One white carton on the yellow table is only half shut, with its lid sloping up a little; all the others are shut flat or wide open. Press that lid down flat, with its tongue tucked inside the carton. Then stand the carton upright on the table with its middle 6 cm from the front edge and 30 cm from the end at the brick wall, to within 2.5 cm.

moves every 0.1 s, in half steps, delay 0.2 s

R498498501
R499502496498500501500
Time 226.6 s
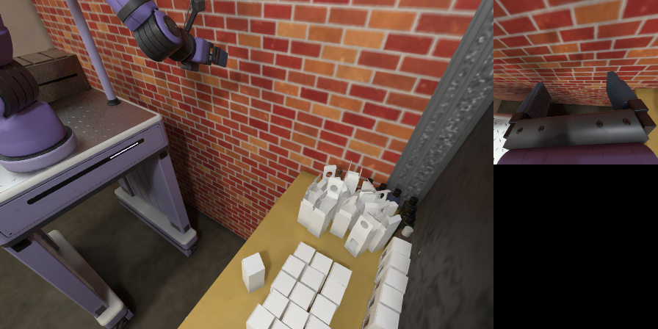C540 R474553427538544581590503456094e391448388

R502508486493502502491
R506518468486506505500
R509530449479508509488
R515542425478512513500
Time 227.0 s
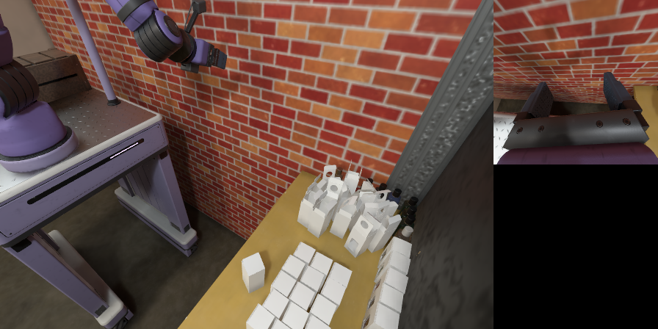C540 R474554425538546580589502455085e391448388

R519552408480516515488
R521560392483518516500
R523562384490518516492
R526562381495520513500
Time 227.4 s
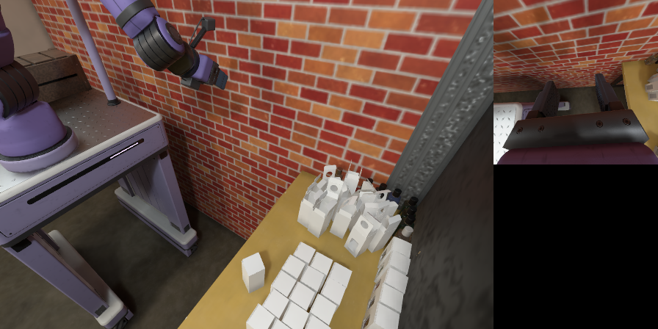C540 R478565407540563567584504446061e395449386

R526558381499520510500
R524556382504520509500
R523554386504518507500e560548451
R525556387505518505500e558552449
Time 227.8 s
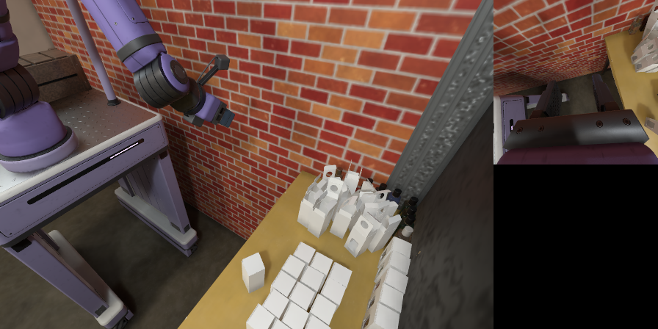C540 R484578381543568560575510435053e407456377

R524558382505520505500e555556444
R522556382503522505500
R522556380503520505500
R522556380503520503500
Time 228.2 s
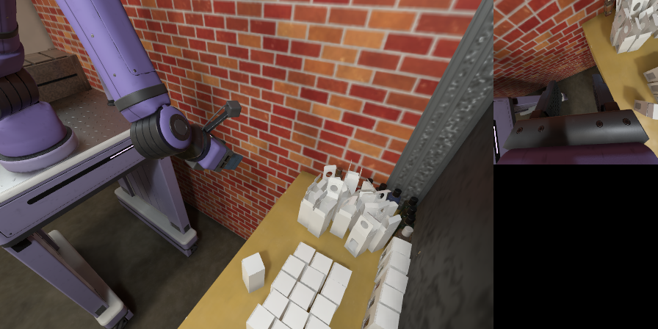C540 R489591356548568556564516425053e420467366

R522556382503520503500
R520554388503520503500
R517554391503518505500
R514546404503516505500e524562453
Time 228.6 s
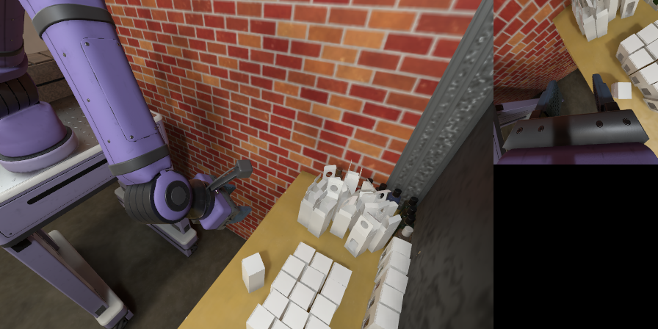C540 R494604330553568550552521417053e428481352

R510538418501512502500e521556460
R508526444500508500500
R505516464500506500500
R502506484
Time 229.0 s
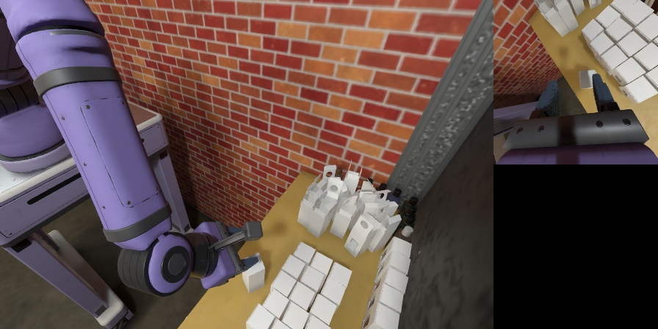C540 R497614310556569546543524413053e433494340

hold
hold
hold
hold
hold
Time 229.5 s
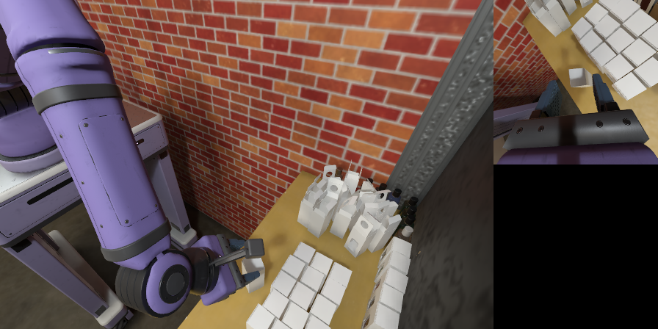C540 R497616306557569545541524412053e434498337

R499496504
R499494504
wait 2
R500500502
R503502505
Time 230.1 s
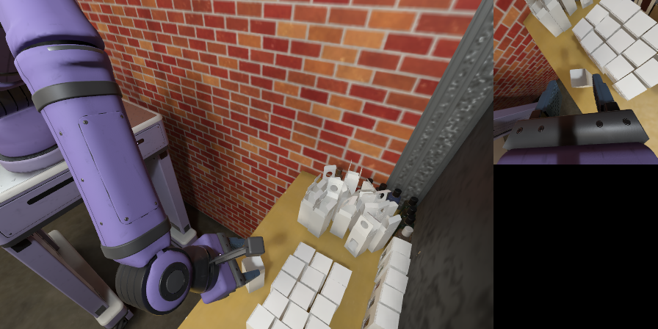C540 R498615307557569545541524412053e434497338

R508506508
R517514515
R524524519
R525532523
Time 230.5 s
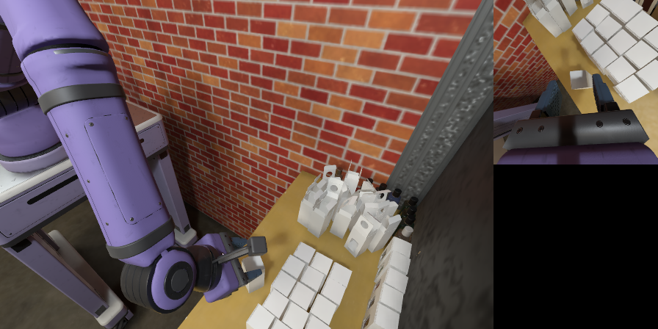C540 R499616308557569545541524412053e434498338

R521536522
R514534518
R505530512
R500518506500500500500
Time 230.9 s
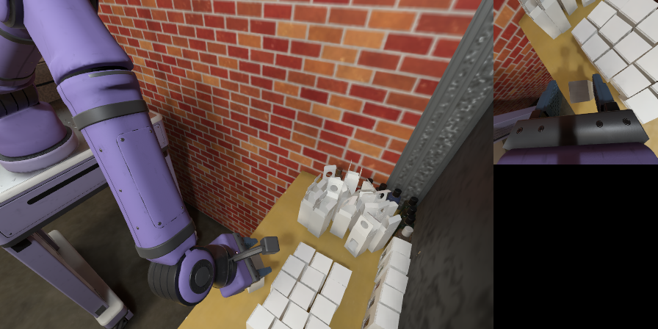C540 R504623312557569545541524412053e438504338

R499510504500500500494
hold
R498500500
R499498498500500500490
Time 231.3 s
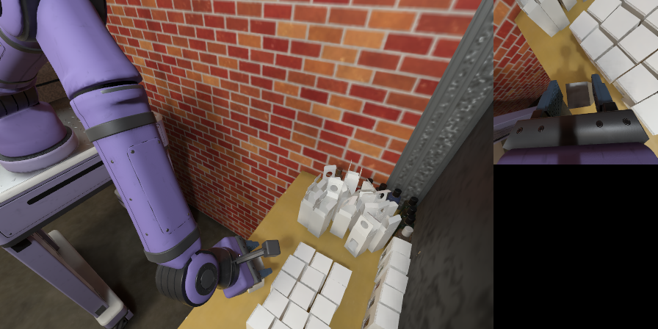C540 R505628313557569545541524412047e440507338

hold
R500498502500500500510
hold
hold
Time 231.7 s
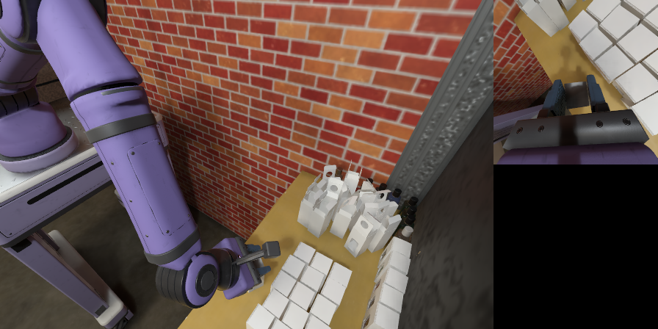C540 R505628313557569545541524412037e440507338

hold
R498496501
R498490501
R498482501498500500500
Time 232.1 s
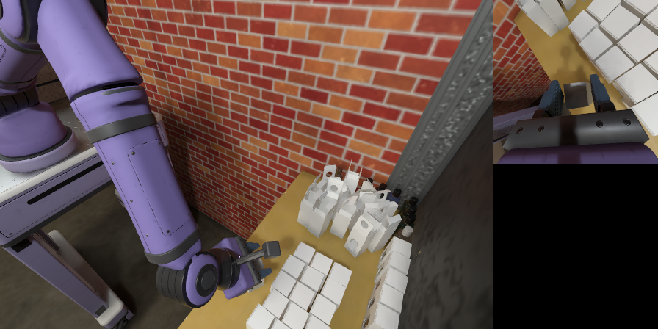C540 R505628313557569545541524412047e440508338

R497474505487500495500e497474520
R495472513476500488500e493460529
R493476519471500484500
R489484518470500486500
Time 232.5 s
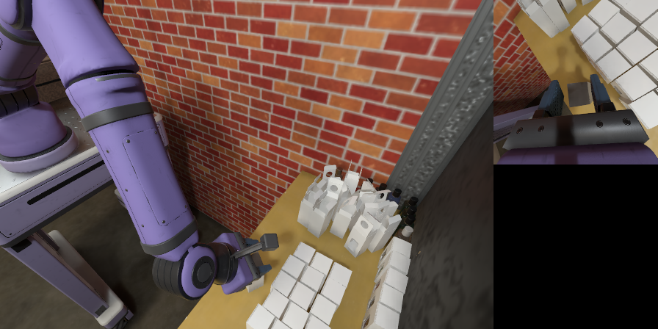C540 R504624314559570541542517411047e439504339

R489490518478500490500
R492494515485500494500
R496498509
hold
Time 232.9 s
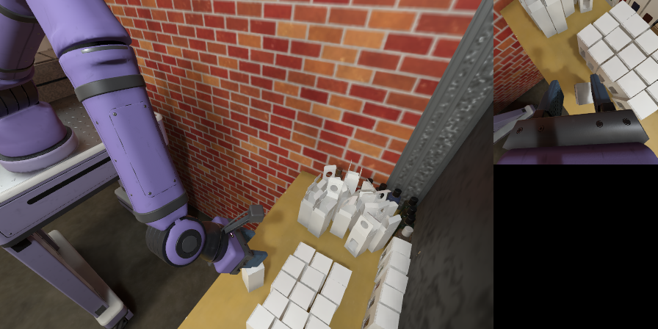C540 R503622317565570529543498410047e437496345

R498498500
hold
hold
hold
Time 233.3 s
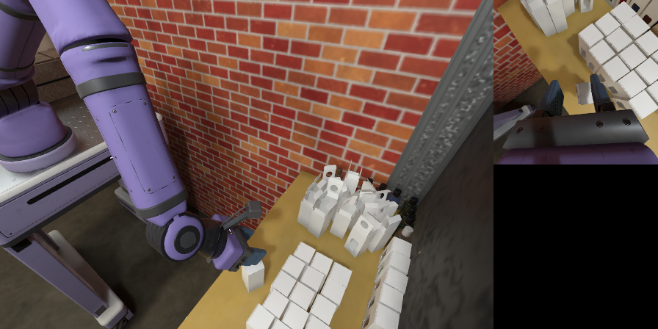C540 R502622318565571527543495410047e437496346

R500498502500500500460
R500498502500500500460
R498496501500500500460
R498496501498500500473
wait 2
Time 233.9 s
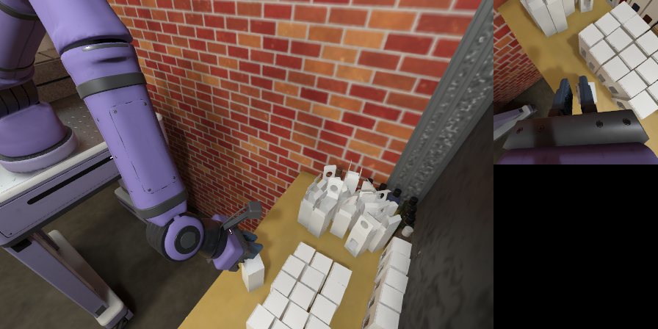C540 R502622318565571527543495410005e437496346

R500502500
R501508496500502500500
R500512498
R497512503
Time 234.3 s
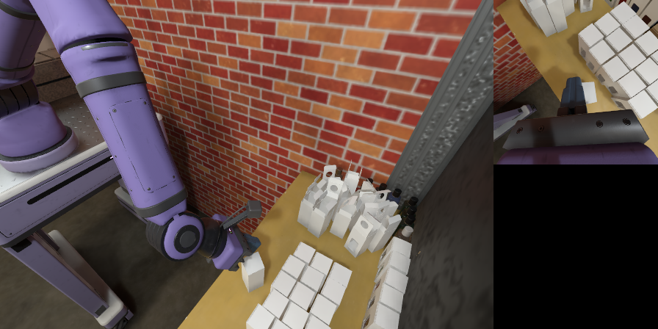C540 R502622318565571526543494410000e437496346

R497512505
R497512505
R497510503
R498508501
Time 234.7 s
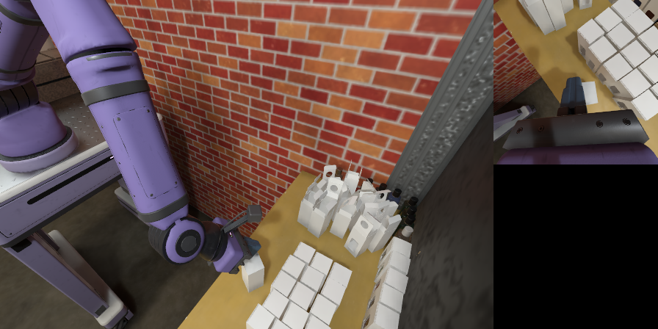C540 R502625318566571526542494409000e438498345

R498506501
R500506502
R500504502
hold
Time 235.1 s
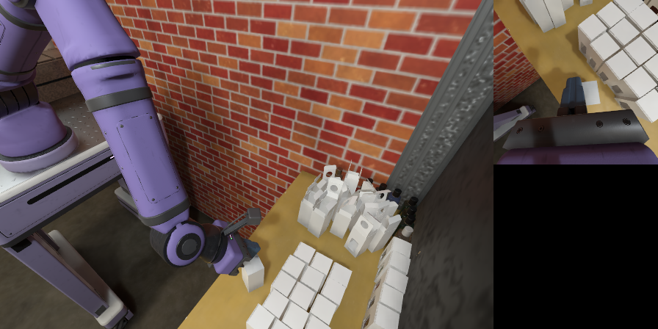C540 R502627318566571526542494409000e439499345

R498502501
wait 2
R501494496
R502488490502502500540
R506488483506500501540
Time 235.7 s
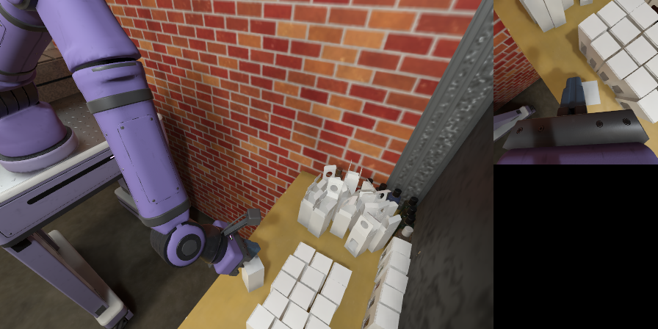C540 R502628318566571526542494409000e439500344

R507492481509500504540
R505496487507500504526
hold
hold
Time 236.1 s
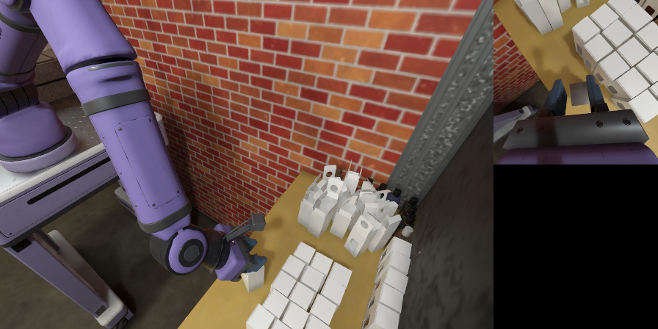C540 R503626315565571528542498409035e438500342

hold
R500506500
R500516502
R498532501
R498540501e516536494
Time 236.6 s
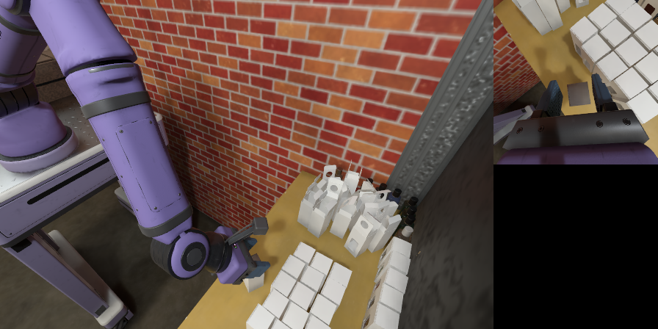C540 R504627314564571529542500409051e438501342

R498538501
R500522502
R498510500
hold
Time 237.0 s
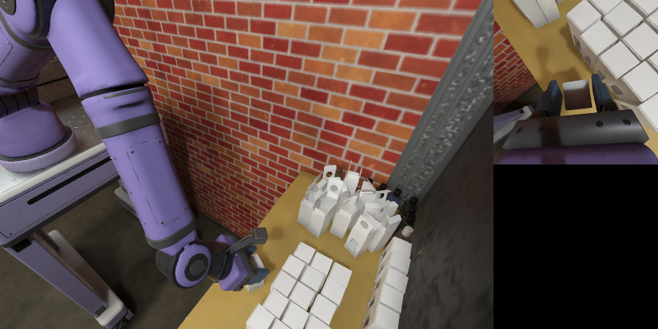C540 R504634314564571530542500409051e441507340

hold
R500498502500500500484
hold
hold
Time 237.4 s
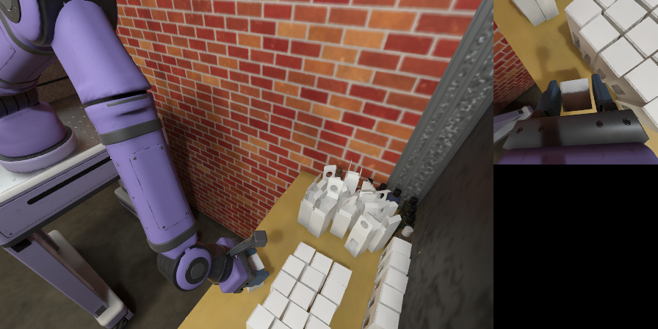C540 R504636314564571529542500409051e441509340

hold
R500496502
R500488502
R501476504
R508464518
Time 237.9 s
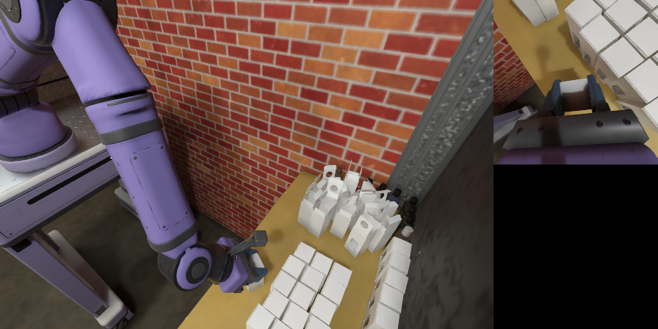C540 R504636314564571530542500409038e442509340

R517460537
R531472564
R543488589e518490552
R549496599e524496560
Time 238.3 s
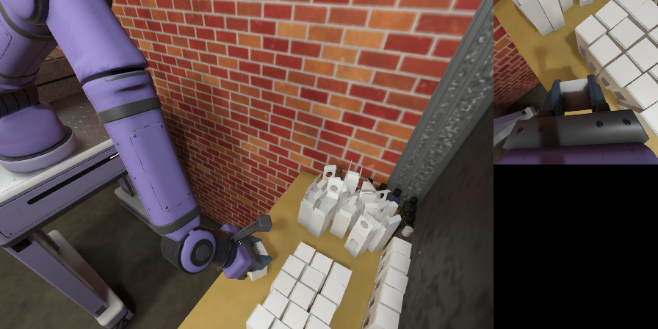C540 R507629320564571529541500409038e440503343

R550498597
R545506590
R536514577
R523524549
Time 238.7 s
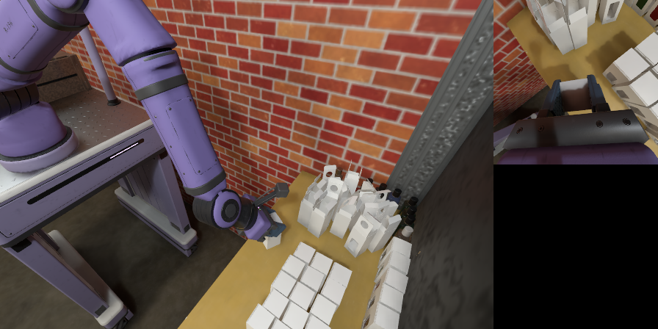C540 R518629340564571530542500409038e444501355

R511532523
R500528506
R500514502
R498504500
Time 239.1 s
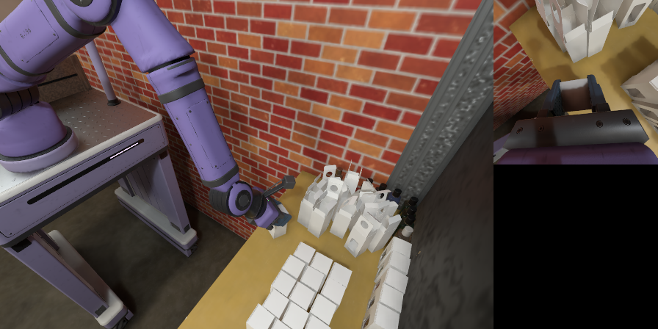C540 R522635349564571529542500409038e448506360

R498500500
hold
hold
R498498500500500500524
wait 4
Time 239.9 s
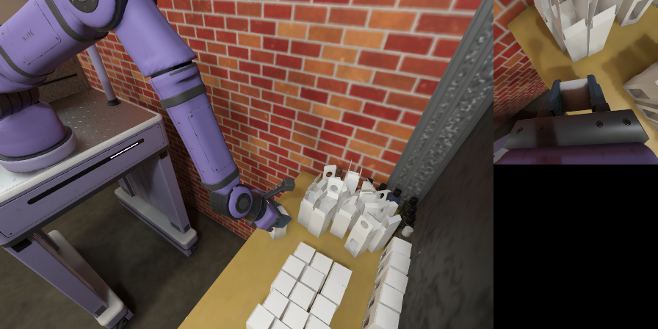C540 R522636349564571530542500409038e449508360

hold
R500498502
hold
R496494501
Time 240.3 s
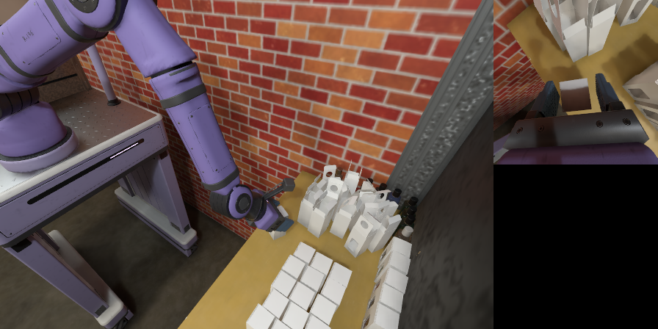C540 R522636349564571530542500409062e449508360

R488488497
R478474490
R465460485
R455444480e471448499
R448432478
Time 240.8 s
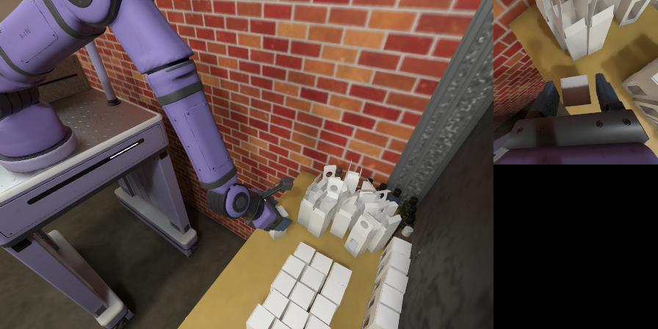C540 R520634348564571530542500409062e448505359

R448428478
R454436480
R465450485
R477468492
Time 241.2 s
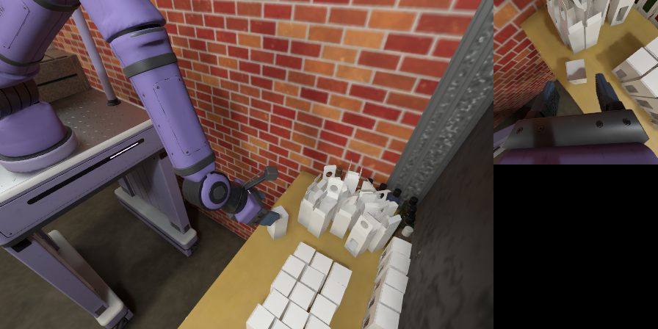C540 R511623344564571529541500409062e440492359

R486484497
R494490499
hold
hold
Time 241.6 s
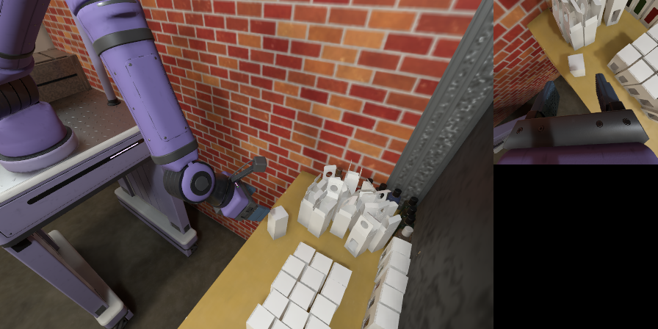C540 R505613341564571529541500409062e435485358

hold
hold
hold
hold
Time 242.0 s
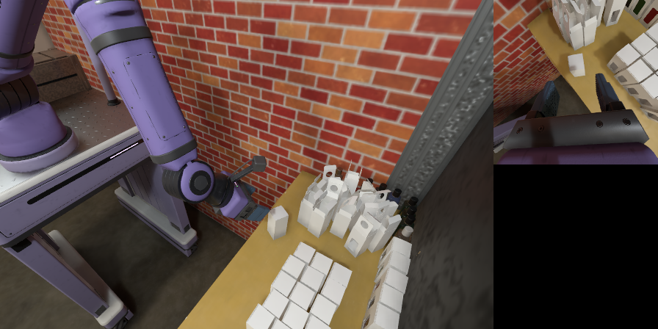C540 R505613341564571530542500409062e434485358

hold
hold
hold
hold
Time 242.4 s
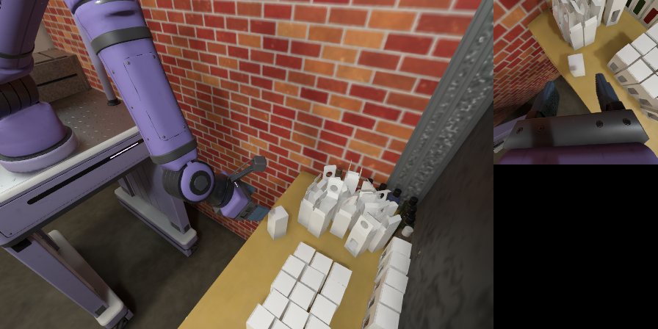C540 R505613341564571530542500409062e434485358

done
